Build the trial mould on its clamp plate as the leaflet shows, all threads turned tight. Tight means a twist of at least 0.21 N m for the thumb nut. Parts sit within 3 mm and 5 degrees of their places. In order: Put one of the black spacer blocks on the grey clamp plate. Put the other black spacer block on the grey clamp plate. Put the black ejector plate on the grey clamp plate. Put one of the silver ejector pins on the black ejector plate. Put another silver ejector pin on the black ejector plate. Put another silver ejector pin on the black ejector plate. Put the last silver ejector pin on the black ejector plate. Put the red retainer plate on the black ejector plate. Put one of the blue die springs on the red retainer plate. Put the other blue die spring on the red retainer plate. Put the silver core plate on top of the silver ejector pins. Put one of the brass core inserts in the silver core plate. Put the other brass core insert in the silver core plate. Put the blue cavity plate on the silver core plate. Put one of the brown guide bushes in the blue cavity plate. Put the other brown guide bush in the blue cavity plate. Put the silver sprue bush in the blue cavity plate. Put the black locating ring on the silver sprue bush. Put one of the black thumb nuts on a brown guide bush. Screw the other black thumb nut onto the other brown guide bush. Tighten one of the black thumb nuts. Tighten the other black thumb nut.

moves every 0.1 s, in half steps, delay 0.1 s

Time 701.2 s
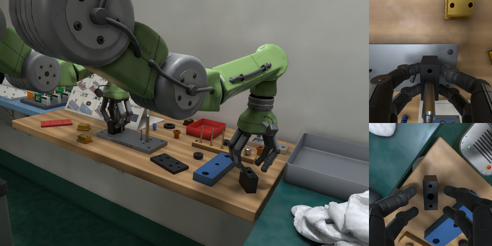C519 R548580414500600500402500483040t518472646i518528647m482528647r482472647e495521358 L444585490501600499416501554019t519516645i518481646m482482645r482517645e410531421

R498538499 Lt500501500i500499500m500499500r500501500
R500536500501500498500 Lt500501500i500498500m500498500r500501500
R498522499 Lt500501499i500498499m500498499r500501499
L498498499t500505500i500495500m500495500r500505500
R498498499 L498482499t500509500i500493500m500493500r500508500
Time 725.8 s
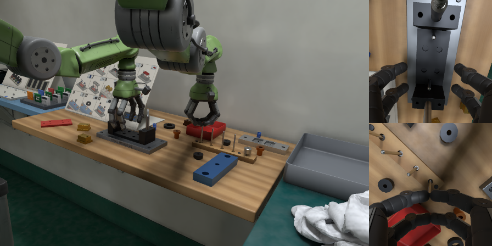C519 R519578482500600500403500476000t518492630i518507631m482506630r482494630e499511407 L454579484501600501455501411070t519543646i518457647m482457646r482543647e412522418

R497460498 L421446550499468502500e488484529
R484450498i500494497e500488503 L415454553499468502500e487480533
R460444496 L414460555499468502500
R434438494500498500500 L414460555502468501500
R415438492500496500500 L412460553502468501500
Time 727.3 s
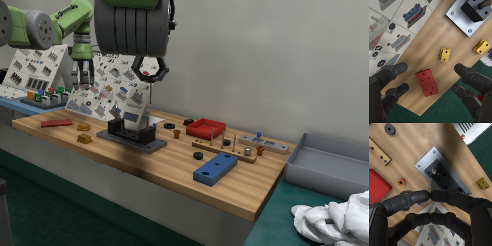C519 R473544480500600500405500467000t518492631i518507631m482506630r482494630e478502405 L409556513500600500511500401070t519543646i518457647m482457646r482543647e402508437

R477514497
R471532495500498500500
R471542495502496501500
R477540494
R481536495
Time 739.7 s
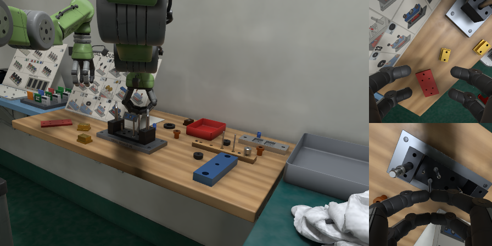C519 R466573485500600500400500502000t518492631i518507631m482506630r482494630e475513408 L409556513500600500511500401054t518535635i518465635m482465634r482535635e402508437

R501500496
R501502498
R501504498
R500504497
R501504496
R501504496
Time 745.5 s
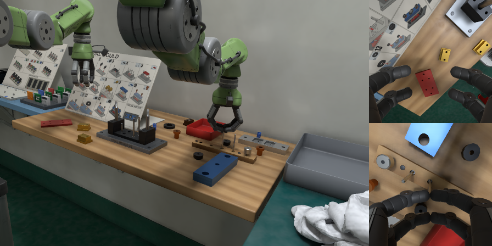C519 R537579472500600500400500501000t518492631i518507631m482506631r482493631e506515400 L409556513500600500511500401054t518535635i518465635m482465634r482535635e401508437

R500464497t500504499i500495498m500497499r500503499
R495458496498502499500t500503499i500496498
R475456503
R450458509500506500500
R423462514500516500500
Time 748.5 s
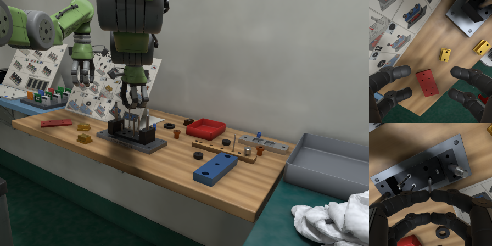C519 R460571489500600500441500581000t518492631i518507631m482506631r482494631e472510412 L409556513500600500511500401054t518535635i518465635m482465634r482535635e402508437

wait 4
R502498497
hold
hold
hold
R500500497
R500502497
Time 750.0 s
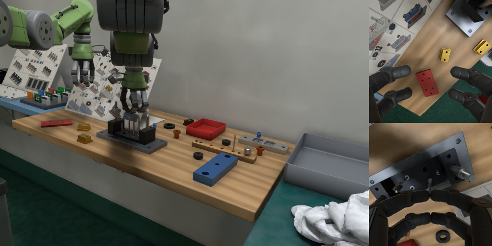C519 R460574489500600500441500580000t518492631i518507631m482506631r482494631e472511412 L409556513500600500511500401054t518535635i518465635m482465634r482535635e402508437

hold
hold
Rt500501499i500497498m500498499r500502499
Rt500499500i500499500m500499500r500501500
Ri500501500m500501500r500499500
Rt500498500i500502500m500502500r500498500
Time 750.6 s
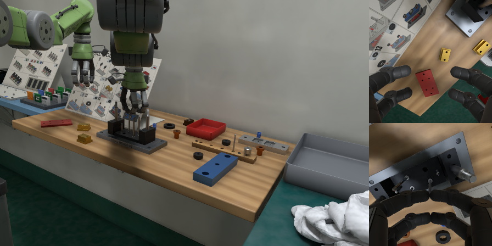C519 R460574489500600500441500580000t518491631i518507631m482506631r482493631e472511412 L409556513500600500511500401054t518535635i518465635m482465634r482535635e402508437

Rt500496500i500505500m500505500r500496500
R502496497t500495500i500506500m500506500r500494500
R502476497
R505456497
R518448494i500501499
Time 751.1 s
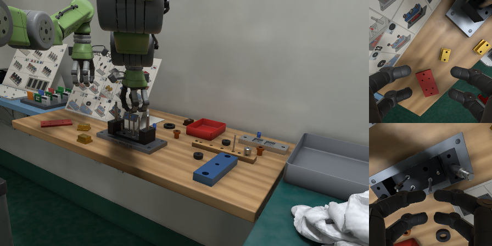C519 R460572489500600500441500580010t518486631i518513631m482512631r482487631e472511412 L409556513500600500511500401054t518535635i518465635m482465634r482535635e402508437

R533454487498500499500
R534470486
R531484489
R537492488
R544490486
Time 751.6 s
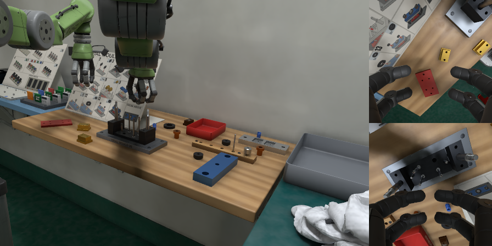C519 R467564487500600500441500580011t518486631i518513630m482513631r482486631e475511411 L409556513500600500511500401054t518535635i518465635m482465634r482535635e402508437

R540492485
R533494487
R540498485
R556500483
R580504476
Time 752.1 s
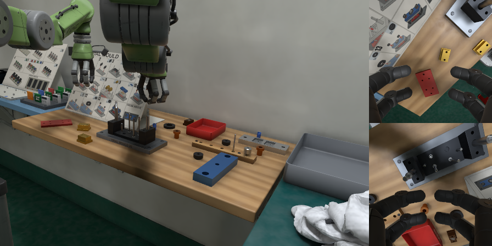C519 R478563484500600500441500580011t518486631i518513630m482513631r482486631e479513408 L409556513500600500511500401054t518535635i518465635m482465634r482535635e402508437

R596506471
R606508469
R607506470
R607506467
R607506467
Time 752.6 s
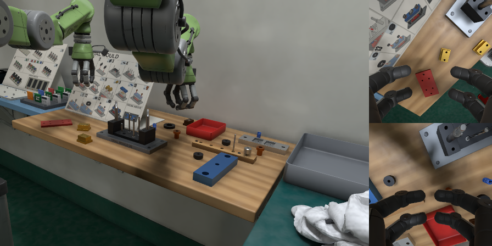C519 R503565478500600500441500580011t518486631i518513630m482513631r482486631e490517403 L409556513500600500511500401054t518535635i518465635m482465634r482535635e402508437

R606506469
R606506469
R609506468
R609508468
R605514470
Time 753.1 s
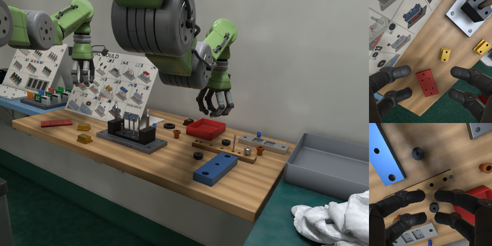C519 R530566470500600500441500581011t518486631i518513630m482513631r482486631e502518399 L409556513500600500511500401054t518535635i518465635m482465634r482535635e401508437

R596520471
R571528477
R545532485
R520524490
hold
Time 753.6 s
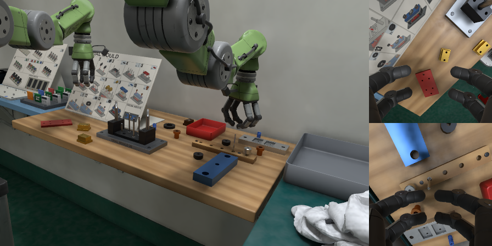C519 R549573465500600499441500581011t518486631i518513630m482513631r482486631e511517398 L409556513500600500511500401054t518535635i518465635m482465634r482535635e401508437

hold
hold
hold
hold
R498500499
hold
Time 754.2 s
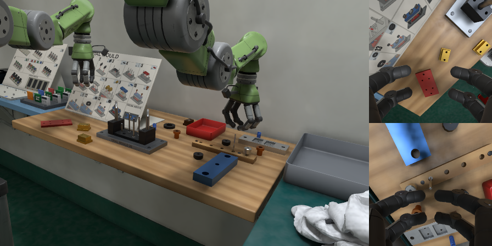C519 R549574465501600500441501581011t518486631i518513630m482513631r482486631e511517397 L409556513500600500511500401054t518535635i518465635m482465634r482535635e401508437

hold
hold
R500510497
R500522497
R498526496
R500520497
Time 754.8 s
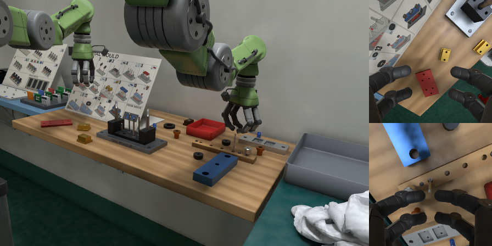C519 R549577465500600499441501580011t518486631i518513630m482513631r482486631e511518397 L409556513500600500511500401054t518535635i518465635m482465634r482535635e401508437

R500512497502500501500
hold
hold
hold
Rt500506499i500495500m500494499r500506499
hold
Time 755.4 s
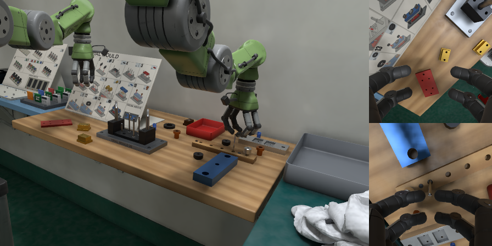C519 R549579465500600500441500580011t518486631i518513630m482513631r482486631e511518397 L409556513500600500511500401054t518535635i518465635m482465634r482535635e401508437

Ri500495500r500505500
Rt500504500i500495500m500495500r500505500
Ri500495500m500496500r500505500
Rt500503500r500504500
Rt500500499i500497498m500498498r500502498
R500498497t500502497i500495496m500495496r500505496
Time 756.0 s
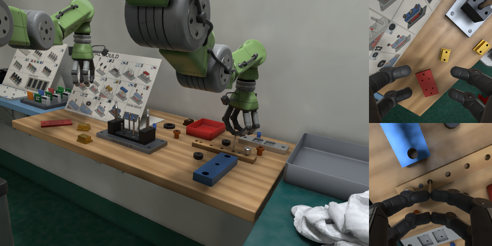C519 R549579465500600500441500580000t518492631i518508632m482506631r482493631e511518397 L409556513500600500511500401054t518535635i518465635m482465634r482535635e401508437

R500492497
R500482497t500505497i500494496m500494497r500506497
R500470497t500505498i500494497
R500462497
R487456500t500504498
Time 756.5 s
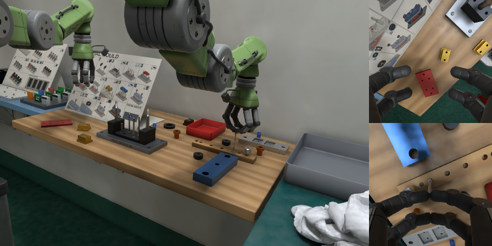C519 R549576465500600500441500581000t518492631i518507631m482506630r482494630e511518397 L409556513500600500511500401054t518535635i518465635m482465634r482535635e401508437

R465454503
R440452509500502500500
R416454513500508500500
R404458516499512502500
R398460517499512502500
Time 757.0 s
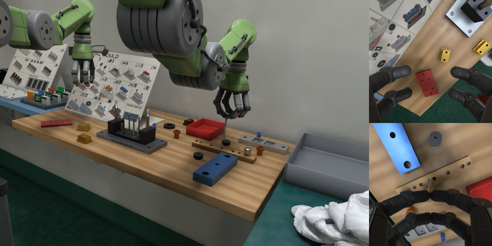C519 R538565467500600501443500582000t518492631i518507631m482506630r482494630e506518397 L409556513500600500511500401054t518535635i518465635m482465634r482535635e401508437

R399462515499512502500
R399464515499512502500
R401464516499514502500
R399464515500514500500
R399462515500514500500
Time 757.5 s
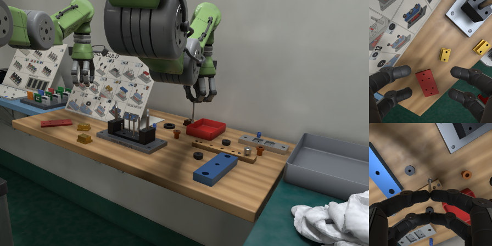C519 R512555472500600500452500588000t518492631i518507631m482506630r482494630e495516400 L409556513500600500511500401054t518535635i518465635m482465634r482535635e402508437

R398462517500512500500
R402462515499512502500
R409466512500512503500
R426472510500510503500
R447480506502506501500
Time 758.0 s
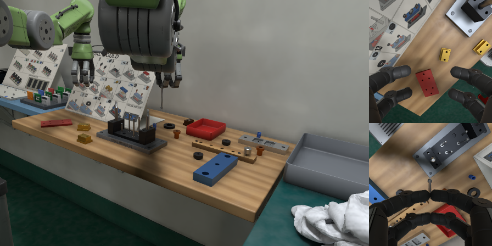C519 R487546476500600500463500593000t518492631i518507631m482506630r482494630e484511404 L409556513500600500511500401054t518535635i518465635m482465634r482535635e402508437

R463492504500504500500
R470504502500504500500
R462520503500506503500
R449538506502508501500
R434554509500510500500
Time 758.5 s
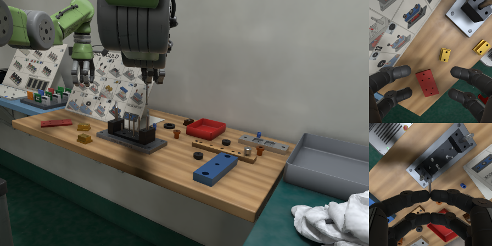C519 R475546479500600500468500595000t518492631i518507631m482506630r482494630e479511406 L409556513500600500511500401054t518535635i518465635m482465634r482535635e402508437

R426564510500510500500
R431570510502510501500
R448574505
R469572501
R487564497502502501500
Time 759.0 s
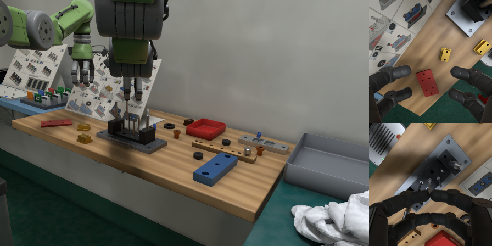C519 R459563482500600499475501597000t518492631i518507631m482506630r482494630e471516407 L409556513500600500511500401054t518535635i518465635m482465634r482535635e402508437

R497544498
R502520497
hold
hold
hold
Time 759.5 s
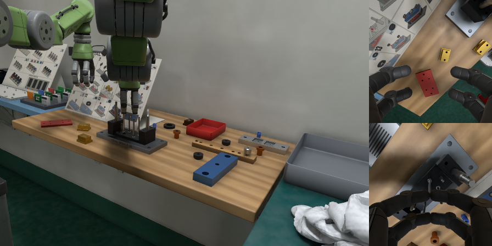C519 R457573482500600500476500597000t518492631i518507631m482506630r482494630e471518406 L409556513500600500511500401054t518535635i518465635m482465634r482535635e402508437

hold
hold
R502498497
hold
hold
R501498496
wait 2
R501500498
R502502501
R503504500
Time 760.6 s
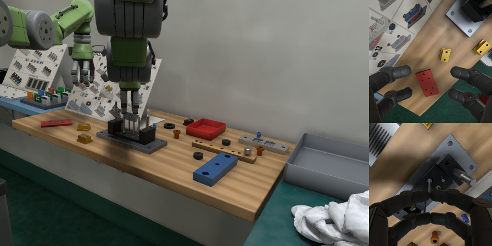C519 R457573482500600500476500597000t518492631i518507631m482506630r482494630e471518406 L409556513500600500511500401054t518535635i518465635m482465634r482535635e402508437

R501504498
R501504496
R500504497
hold
hold
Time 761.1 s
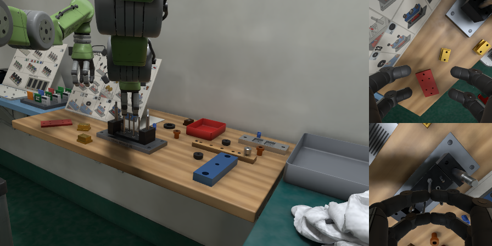C519 R457574482500600500476500597000t518492631i518507631m482506630r482494630e471518406 L409556513500600500511500401054t518535635i518465635m482465634r482535635e402508437

hold
Rt500502499i500496498m500497499r500503499
Rt500500501i500499500m500499500r500501500
Rt500499500i500501500m500501500r500499500
Rt500498500i500502500m500502500r500498500
Rt500495499i500505499m500505499r500495499
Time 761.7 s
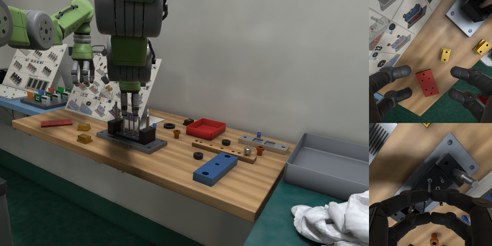C519 R457575482500600500476500597000t518492631i518507631m482507631r482493631e471518406 L409556513500600500511500401054t518535635i518465635m482465634r482535635e402508437

R501494496i500506500m500506500r500494500
R501474496i500505500r500495500
R501452496r500497500
R501440498
R501444498
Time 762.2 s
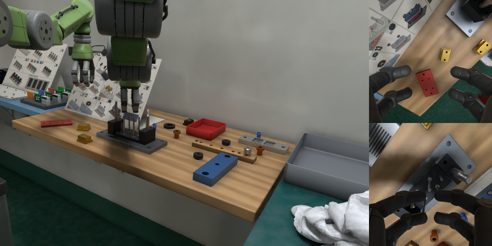C519 R457570482499600500476500597010t518487630i518513631m482513631r482487631e471518406 L409556513500600500511500401054t518535635i518465635m482465634r482535635e402508437

R500462497
hold
hold
hold
B503501504
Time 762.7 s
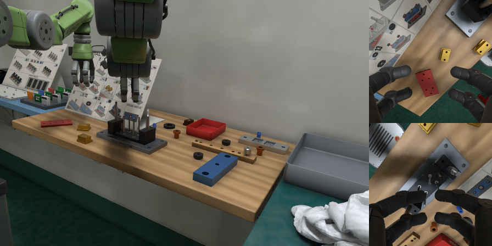C519 R457562482500600500476500597011t518487630i518514631m482513631r482487631e471516408 L409556513500600500511500401054t518535635i518465635m482465634r482535635e402508437

B511504514
R501498498 B522508529
B533513543
B541517554
B546519561
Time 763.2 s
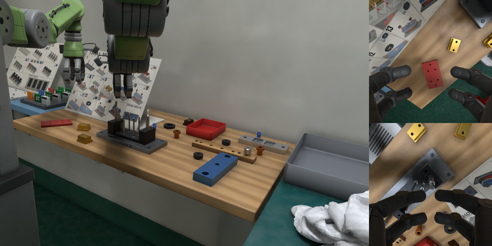C519 R447562493499600500467500594011t518487630i518514631m482513631r482487631e468516419 L397555520500600500520500402054t518535635i518465635m482465634r482535635e397508444

B548520564
B546519562
B541517556
L501494488502500501500 B533514546
B524510532
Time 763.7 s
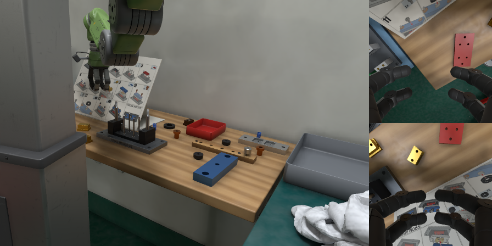C519 R419563520500600499448501585011t518487630i518514631m482513631r482487631e456516450 L364557535501600500541499409054t518535635i518465635m482465634r482535635e381508459

B512505516
hold
hold
hold
hold
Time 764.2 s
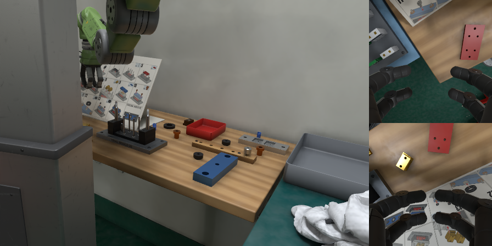C519 R413562523500600500444500583011t518487630i518514631m482513631r482487631e451516458 L357556536500600500545500410054t518535635i518465635m482465634r482535635e376508462

hold
hold
hold
L502496497
hold
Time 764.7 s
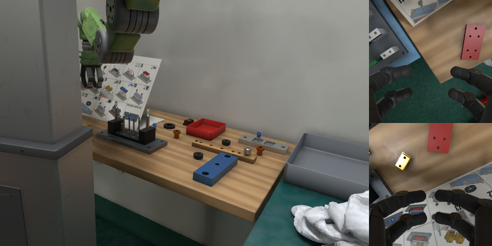C519 R412563524500600499444500583011t518487630i518514631m482513631r482487631e451516459 L357557537500600500545500410054t518535635i518465635m482465634r482535635e376508463

hold
Rt500499501m500501501r500499501
Rt500490509i500509508m500510509r500490509
Rt500472516i500530517m500530517r500470517
Rt500454516i500548516m500549516r500452516
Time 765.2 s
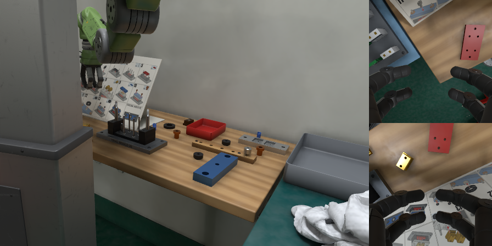C519 R413562524500600500444500583020t518482636i518518635m482518636r482482636e451516459 L357556537500600500545500410054t518535635i518465635m482465634r482535635e376508463

Rt500450507i500546508m500547508r500454508
Rt500466501i500534500m500534500r500466500
Rt500483498i500518497m500518497r500482497
Rm500508498
Ri500503499
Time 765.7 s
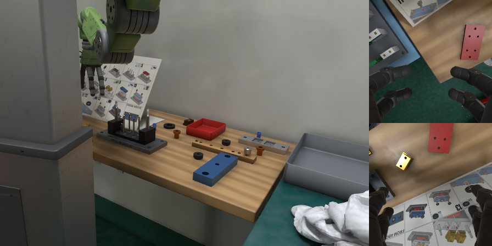C519 R413562524500600500444500583126t518427647i518572647m482572647r482428647e451516459 L357556537500600500545500410054t518535635i518465635m482465634r482535635e376508463

R508496496t500508500i500497500m500497500r500503500 L504502495
R527490488500498500500t500514500i500490500m500491500r500510500 L514512485
R550484481501496498500t500512500i500488500m500489500r500512500 L527526473
R578476472501494498500t500508499i500489499m500490499r500511499 L542540459
R596470468501492498500t500505499i500489499m500490499r500511499 L552550449
